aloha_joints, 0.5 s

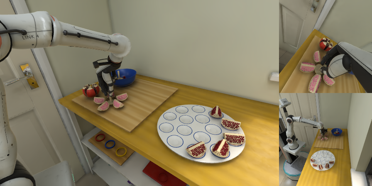R joints -25 11 98 17 79 -114, 468 341 84, -1 0 -100, -21 98 0, 6, tips 22 51 177, 34 78 178, 9 80 179, -15 58 93, -31 55 85. Torso joints 333. Base. Camera 282 -365 452, 41 77 -48, 86 -51 -9
[-0.439, 0.190, 1.716, 0.296, 1.385, -1.986, 0.05, 0.022, 0.051, 0.177, 0.034, 0.078, 0.178, 0.009, 0.080, 0.179, -0.015, 0.058, 0.093, -0.031, 0.055, 0.085, 0.333, 0.000, 0.000, 0.000]

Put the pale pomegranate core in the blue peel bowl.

[-0.439, 0.190, 1.713, 0.294, 1.388, -1.986, 0.00, 0.022, 0.058, 0.175, 0.033, 0.075, 0.177, 0.009, 0.075, 0.176, -0.015, 0.058, 0.089, -0.029, 0.057, 0.080, 0.333, 0.000, 0.000, 0.000]
